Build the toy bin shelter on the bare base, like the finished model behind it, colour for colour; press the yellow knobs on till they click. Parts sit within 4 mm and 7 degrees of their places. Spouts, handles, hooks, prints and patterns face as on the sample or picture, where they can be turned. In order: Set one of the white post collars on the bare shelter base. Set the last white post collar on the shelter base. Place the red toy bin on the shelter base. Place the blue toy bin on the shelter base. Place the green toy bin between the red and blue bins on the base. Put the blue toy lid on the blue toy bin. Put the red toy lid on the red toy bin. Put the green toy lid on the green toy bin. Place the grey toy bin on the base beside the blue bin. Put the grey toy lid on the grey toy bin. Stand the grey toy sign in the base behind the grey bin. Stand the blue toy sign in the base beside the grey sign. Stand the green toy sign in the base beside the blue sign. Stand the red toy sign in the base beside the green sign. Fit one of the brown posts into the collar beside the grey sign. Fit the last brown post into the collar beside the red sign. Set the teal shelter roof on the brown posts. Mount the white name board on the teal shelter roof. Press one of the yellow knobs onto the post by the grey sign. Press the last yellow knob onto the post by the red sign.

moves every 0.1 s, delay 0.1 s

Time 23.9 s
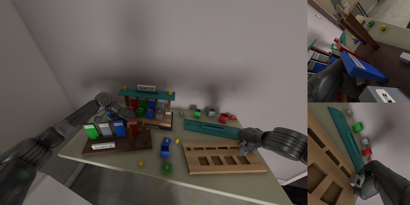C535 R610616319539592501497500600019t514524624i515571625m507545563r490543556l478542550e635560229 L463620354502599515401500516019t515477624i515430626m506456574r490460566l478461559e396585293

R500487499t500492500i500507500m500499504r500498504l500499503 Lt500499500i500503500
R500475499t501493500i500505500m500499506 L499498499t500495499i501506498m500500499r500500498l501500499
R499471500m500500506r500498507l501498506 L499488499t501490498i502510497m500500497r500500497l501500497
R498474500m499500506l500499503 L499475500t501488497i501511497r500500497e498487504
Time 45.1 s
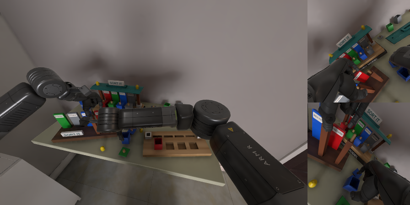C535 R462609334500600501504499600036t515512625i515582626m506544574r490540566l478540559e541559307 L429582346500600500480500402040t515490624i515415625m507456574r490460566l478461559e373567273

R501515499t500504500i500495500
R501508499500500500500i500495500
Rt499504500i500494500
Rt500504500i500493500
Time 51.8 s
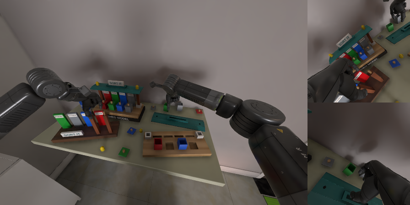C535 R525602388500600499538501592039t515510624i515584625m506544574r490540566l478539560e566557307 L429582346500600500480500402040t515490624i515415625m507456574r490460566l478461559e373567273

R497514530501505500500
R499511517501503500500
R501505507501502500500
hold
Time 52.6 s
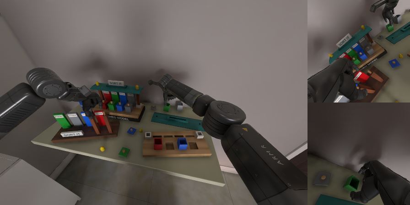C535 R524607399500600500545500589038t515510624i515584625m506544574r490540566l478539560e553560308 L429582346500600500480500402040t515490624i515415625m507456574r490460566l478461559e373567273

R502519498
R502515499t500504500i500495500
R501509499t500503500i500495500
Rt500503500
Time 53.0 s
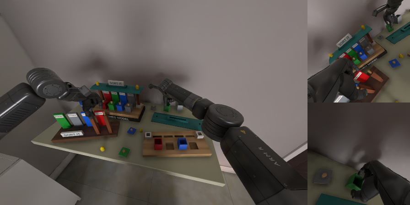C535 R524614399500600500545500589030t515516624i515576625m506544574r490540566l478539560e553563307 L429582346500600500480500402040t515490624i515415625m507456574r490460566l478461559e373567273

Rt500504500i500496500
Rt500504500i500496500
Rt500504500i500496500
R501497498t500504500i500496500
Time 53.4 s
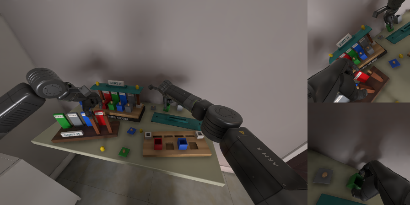C535 R524615399500600500545500589024t515519624i515572625m506544574r490540566l478539560e553564307 L429582346500600500480500402040t515490624i515415625m507456574r490460566l478461559e373567273

R501487495t500501500i500499500e506491500
R501476490t500505499i500495499m500500499r500500499l501501499e514485500
R500476478501497500500t500510498i501491498m500500497r500500497l501500497
R499484466500494500500t501511498i502489498l501500497
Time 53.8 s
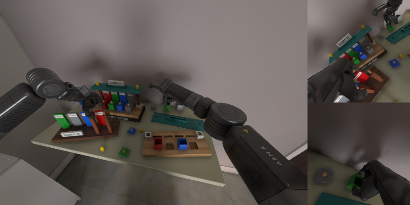C535 R524610398500600500545500589022t515520625i515571625m506544574r490540566l479539560e556560307 L429582346500600500480500402040t515490624i515415625m507456574r490460566l478461559e373567272

R500490456500492500500t501511498i502488498m500500497r500500497l501500497
R499491449499491501500t501511498m500500497r500500497l501500497
R498492443499490501500m500500497e544496489
R497493441499489500500m500500497r500500497l500500498e537495489
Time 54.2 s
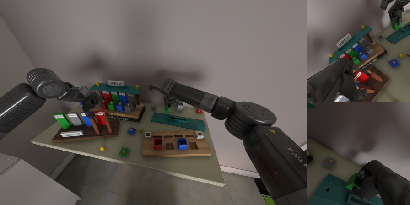C535 R523605379500600501534499594020t515521624i516570625m507544569r490540561l479539555e578559304 L429583346500600500480500402040t515490624i515415625m507456574r490460566l478461559e373568273

R497494440499489500500e534496488
R497496440499490500500m500500497r500501497l500501498e529499488
R498497441499490500500e526499488
R498498441499489500500m500500497r500501498l500501498e522500489
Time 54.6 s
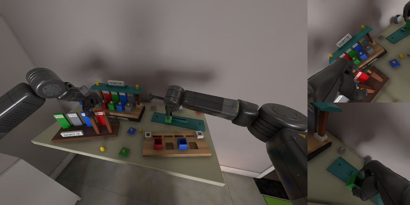C535 R521603356500600501520499598020t515521624i516570625m507544566r490540558l479540553e591557299 L429582346500600500480500402040t515490624i515415625m507456574r490460566l478461559e373567273

R497501441499489500500e519501490
R497503441499489500500e516502491
R497507446499491500500m500501499r500501499l500501499e513504493
R498511457499492500500e509507495
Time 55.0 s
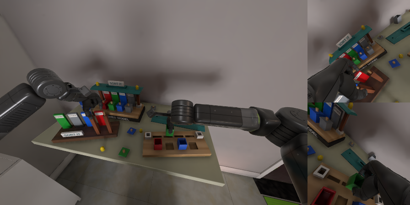C535 R520604333500600501506499600020t515521624i516570625m507544564r490541557l478541551e597558295 L429583347500600500480500402040t515490624i515415625m507456574r490460566l478461559e373568273

R499511471499495500500e504507498
R500507485t502512498r499502499
hold
hold
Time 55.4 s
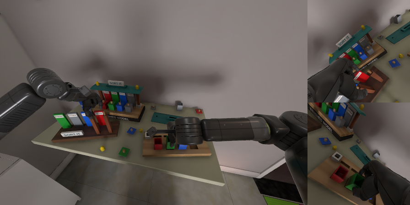C535 R519608323500600500500500600021t515521624i516570625m507545563r490543556l478541551e598560295 L429582346500600500480500402040t515490624i515415625m507456574r490460566l478461559e373567273

hold
hold
R500499500501499500500
R500501501502499499500
R500503500
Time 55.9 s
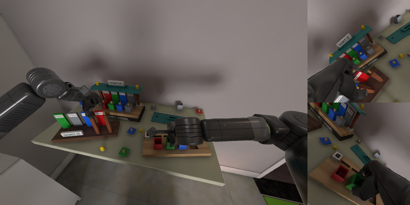C535 R519608323500600500500500600021t516522624i516570625m507545563r490543556l478541551e598560295 L429582346500600500480500402040t515490624i515415625m507456574r490460566l478461559e373567273

R500504499501500499500
R501504499
R501504499
R501505499
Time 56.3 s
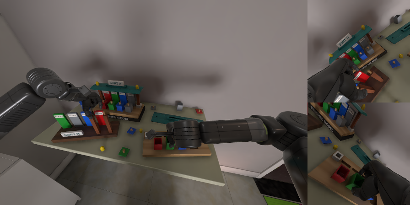C535 R518610323502600502499498600021t516522624i516570625m507545563r490543556l478541551e598561295 L429582346500600500480500402040t515490624i515415625m507456574r490460566l478461559e373567273

R501505499
R501505499
R501504499
R501503499
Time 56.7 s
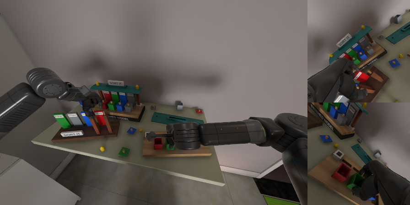C535 R518612323502600502499498600021t516522624i516570625m507545563r490543556l478541551e598562295 L429582346500600500480500402040t515490624i515415625m507456574r490460566l478461559e373567273

hold
hold
R501499499t500507499i500493499 L513501500500502500500
Rt500501500i500499500 L525504501500504500500
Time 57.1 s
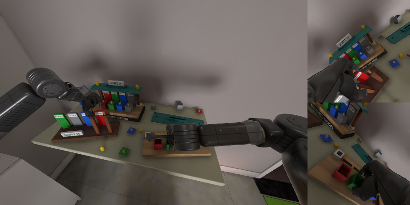C535 R519613323502600502499498600021t516522624i516570625m507545563r490543556l478541551e598563295 L429582347500600500480500402040t515490624i515415625m507456574r490460566l478461559e373568274

Rt500499500i500501500 L538509503500507500500
Rt500498500 L544514504500508500500
Rt500498500i500502500 L544523503500507500500
R501497499t500498500i500502500 L539531502501506500500
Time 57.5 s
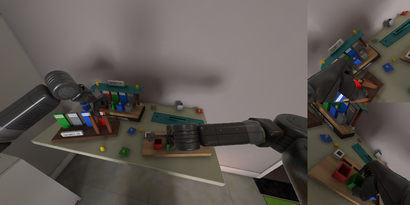C535 R519612323502600502499498600023t516520625i515572626m507545563r490543556l478541551e598563295 L441586348500600499472500404040t515490624i515415625m507456574r490460566l478461559e378570280

R500486499t500493500i500508500m500499503r500498502l500499502 L535537501501506500500
R501475501501499500500t500490500i500511500m500499507r500499504l500499503 L533538502500506500500
R509473509502495499500m500498507r500498507l501498506 L532538502500506500500
R518480517503490497500m500500506l500500504e521485486 L531538502500505500500e515517508
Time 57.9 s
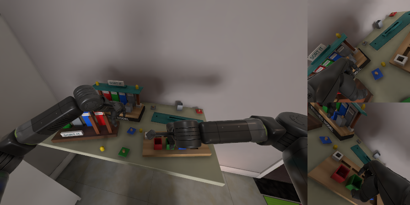C535 R519606324502600503498497600036t515512625i515581626m507543568r490542559l478540553e599559294 L458602349500600499463499407040t515490624i515415625m507456574r490460566l478461559e387580287

R523489523504486495500m500500504r500500504l500500502 L525533501501504500500
R524495524505483495500i500501500m500501503r500500502l500500502 L517525500501503500500
R526499526505482495500r500500502 L508514500
R527500528505482495500m500500501
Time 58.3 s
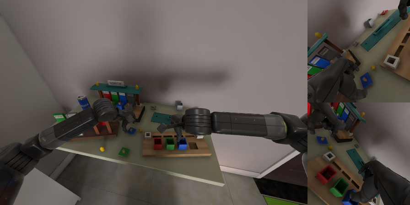C535 R528603333507599509477493597040t516509624i515584626m507544573r490541564l478540557e609557286 L466615349499600500458500409040t515490624i515415625m507456574r490460566l478461559e390585288

R528501529505482494500r500500501l501500501
R528502529506482494500r500499501l501500501
R528502529506481494500
R527501528505482494500l500500501
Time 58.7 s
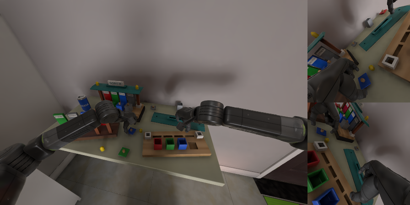C535 R539604346512598518453489588040t516509624i515584626m507543574r490540566l479540559e616558278 L467616350500600500458500409040t515490624i515415625m507456574r490460566l478461559e390585288

R527501528505482495500e509497489
R527501529506481495500e507496491
R528502529506481494500
R528503529506482494500
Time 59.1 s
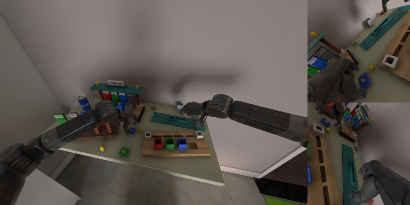C535 R550605358513595528432488572040t516509624i515584626m507543574r490540566l478540559e619557275 L466615350500600500458500409040t515490624i515415625m507456574r490460566l478461559e390585288

R528505528506482494500
R528506529506481494500
R528506529505481494500
R527506528505481494500
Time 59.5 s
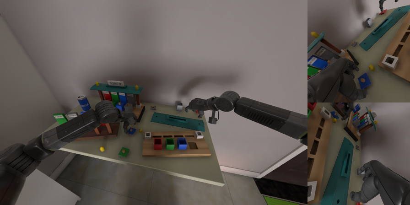C535 R562607370512592538415490552040t516509624i515584626m507543574r490540566l478540559e618559276 L466616350500600500458500409040t515490624i515415625m507456574r490460566l478461559e390585288

R527507528505481494500
R527507529506482494500
R527508528506482494500
R526510526506483494500
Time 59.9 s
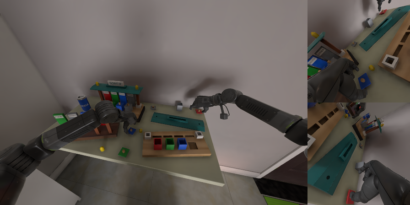C535 R573610382509588547404494528040t516509624i515584626m507543574r490540566l478540559e612566283 L466616350500600500458500409040t515490624i515415625m507456574r490460566l478461559e390585288

R521513521505486495500
R516514516504489496500
R509509509
hold
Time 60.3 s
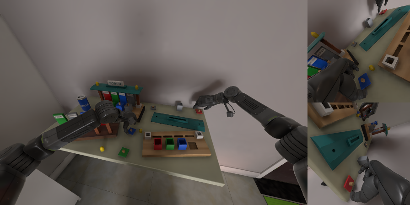C535 R581616390504585553401499510040t516509624i515584626m507543574r490540566l478540559e603570290 L466616350500600500458500409040t515490624i515415625m507456574r490460566l478461559e390585288

R500499499500500499500
hold
hold
hold
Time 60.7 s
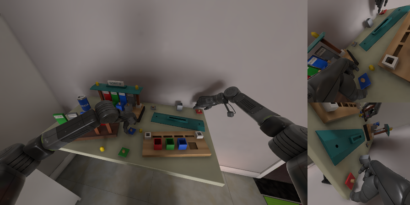C535 R582616391505585553400500510040t516509624i515584626m507543574r490540566l478540559e603569290 L466616350500600500458500409040t515490624i515415625m507456574r490460566l478461559e390585288

hold
R499498499 L498499499
hold
R499498499
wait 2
L500507499t500493500i500505500
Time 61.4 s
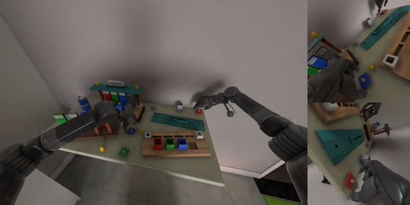C535 R581616391505585553400500510040t516509624i515584626m507543574r490540566l478540559e603569290 L466616350500600500458500409040t515490624i515415625m507456574r490460566l478461559e390585287

L500514499
L500517499i500505500
L500514499t500496500i500505500
L500508499i500505500
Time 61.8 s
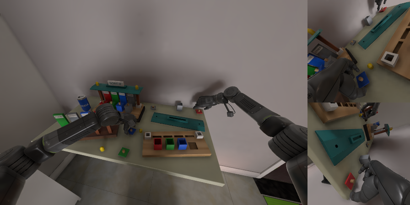C535 R581616391505585553400500510040t516509624i515584626m507543574r490540566l478540559e603569290 L466620350500600500458500409031t515484624i515420626m507456574r490460566l478461559e390587286

Lt500497500i500505500
Lt500497500i500505500
Lt500496500i500506500
L499501498499500500500i500506500
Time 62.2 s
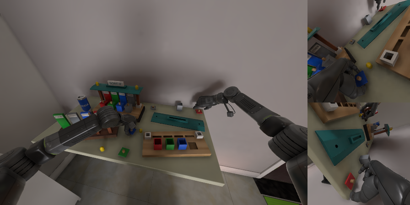C535 R581616391505585553400500510040t516509624i515584626m507543574r490540566l478540559e603569290 L466622350500600501458501409026t515481624i515424626m507456574r490460566l478461559e390588286

L500499498t500500501i500507500
L502489497499499500500t500498500i501506499
L508477495500498500500t501492498i502508498m500500497r500499498l501500498
L522469491500496500500t501486497i501510498r500500497
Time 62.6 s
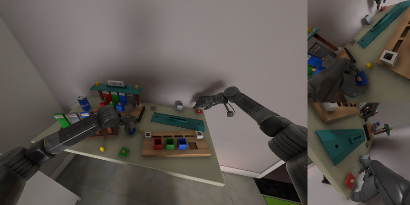C535 R581616391505585553400500510040t516509624i515584626m507543574r490540566l478540559e603569290 L467620349500600500459500409024t515481625i515428626m507456574r490460566l478461559e391587287

L536469485500494500500m500500497r500500497l501500497
L545476482500492500500i501511498m500500497r500500497
L549482480500491500500m500500497r500500497l500500498e542496529
L550486480500491500500i502512497m500500497r500500497l500500498e547495528
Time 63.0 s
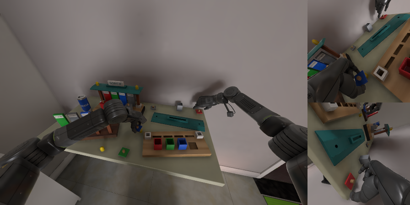C535 R581616391505585553400500510040t516509624i515584626m507543574r490540566l478540559e603569290 L481609344500600500468500405022t515479624i515427626m507456570r490460562l479460556e404585298

L550486480500491500500
L551488479500490500500m500500497r500499497l500499498
L550491479500490500500e557494518
L551493479500491500500i501511498m500500497r500499498l500499498e555482517
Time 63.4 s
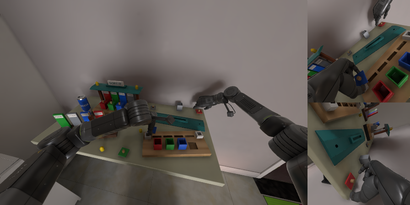C535 R581616391505585553400500510040t516509624i515584626m507543574r490540566l478540559e603569290 L502604335500600500481500402022t515479624i515428625m507456566r490459559l479460553e425583306

L551495479500491500500e552469515
L551497479500491500500m500499498r499499498l500499498e552462512
L549499480500491500500e552462507
L539503483500492500500e543471502
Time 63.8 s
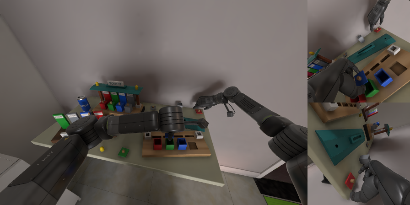C535 R581616391505585553400500510040t516509624i515584626m507543574r490540566l478540559e602569290 L523603327500600500493500400022t515479624i515428625m507456564r490458556l478459551e446570311

L528507487500494499500e532482499
L513506493e516491499
hold
hold
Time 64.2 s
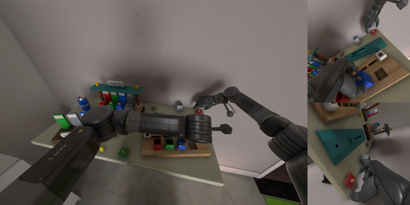C535 R581616391505585553400500510040t516509624i515584626m507543574r490540566l478540559e602569290 L532606323500600500501500400022t515479624i515428625m507455563r490458556l478458551e454565311

L499498499500500500500
hold
hold
L499500499500499500500
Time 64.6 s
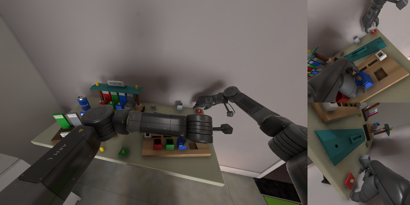C535 R581616391505585553400500510040t516509624i515584626m507543574r490540566l478540559e602569290 L533605323500600500501500400022t515479624i515428625m507455563r490458556l478458551e455565311

L498501500500498501500e503495500
L498502500500497501500e504492500
L499502500500498501500e503491500
L499504499e501493500
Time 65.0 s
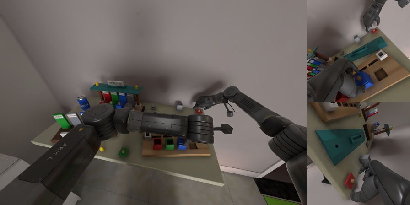C535 R581616391505585553400500510040t516509624i515584626m507543574r490540566l478540559e602569290 L532606323499600500503500400022t515479624i515428625m507455563r490458556l478458551e455563311

L498504499e500493500
L498504499e500493500
L499504499e500493500
Le501494500
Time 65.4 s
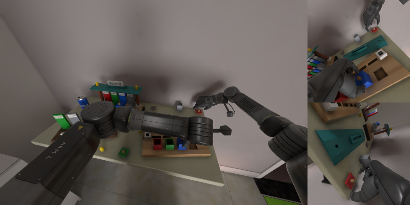C535 R581616391505585553400500510040t516509624i515584626m507543574r490540566l478540559e602569290 L532609323498600500504500400022t515479624i515428625m507455563r490458556l478458551e455559311

hold
L499499499
hold
hold
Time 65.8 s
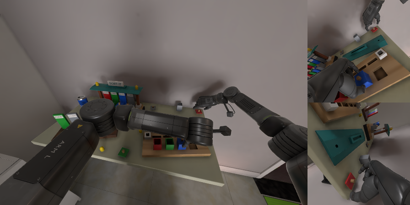C535 R581616391505585553400500510040t516509624i515584626m507543574r490540566l478540559e602569290 L532609323498600500504500400022t515479624i515428625m507455563r490458556l478458551e455558311

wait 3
R499499498 L499499499t501493499i500507499r500499500
R500501498 L499498499t500499500i500501500r500499500
R500506498 Lt500501500i500499500r500501500
R499511498 Lt500502500i501499500r500501500
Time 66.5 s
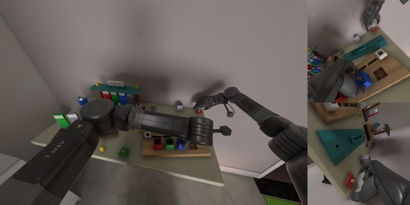C535 R581617391505585553400500510040t516509624i515584626m507543574r490540566l478540559e602570290 L532608323498600499504500400024t515480624i515426625m507455563r490458556l478458551e455558311

R498514498 Lt500502500i500498500
R499512499 L499497499t500502500i500498500
R499506499 L499486499t500506500i500494500m500501503r500501502l500501502
L497475501t500506500i500494500m500501507r500501506l500501503e499476499
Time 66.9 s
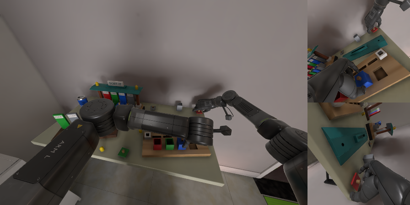C535 R581622391505585553400500510040t516509624i515584626m507543574r490540566l478540559e601573290 L532607323498600499504499400029t515483624i515423625m507456564r490459556l478459551e455558311

L490468512m500501507r500501505l501503504e489471500
L481467524m499500506l501501505e478477501
L473469534m499500504r500500502e473484501
L470471539500501499500m500500503r500500502l500500503
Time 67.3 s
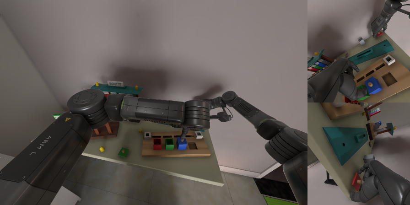C535 R581623391505585553400500510040t516509624i515584626m507543574r490540566l478540559e601573290 L528596330498600500504500400035t515487624i515419625m506456572r490460561l479461556e451550311

L468474541r500500502
L468476540m500500501r500500502l500500502
L468476541r500500502
L468476541501501500500r500500502
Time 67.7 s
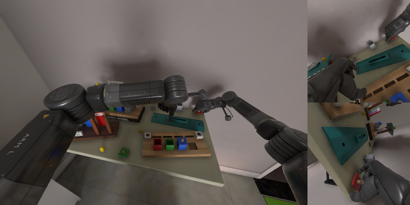C535 R581623391505585553400500510040t516509624i515584626m507543574r490540566l478540559e602573290 L514585349499600499503499400035t515488624i515419625m506457574r490460565l478461559e437545311

L468478542
L467479543
L467481542500501499500
L466482542
